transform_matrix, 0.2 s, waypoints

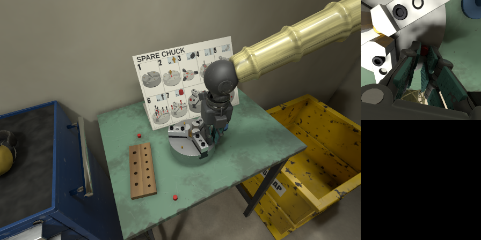R 594 -233 90, 1 1 -100, -36 -93 -1, 13. Camera 297 52 582, 61 -34 -71, -52 -85 -4
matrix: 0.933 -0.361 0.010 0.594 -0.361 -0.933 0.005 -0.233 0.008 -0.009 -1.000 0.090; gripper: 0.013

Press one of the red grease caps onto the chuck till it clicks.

matrix: 0.927 -0.376 0.012 0.594 -0.376 -0.927 0.007 -0.233 0.008 -0.011 -1.000 0.090; gripper: 0.000
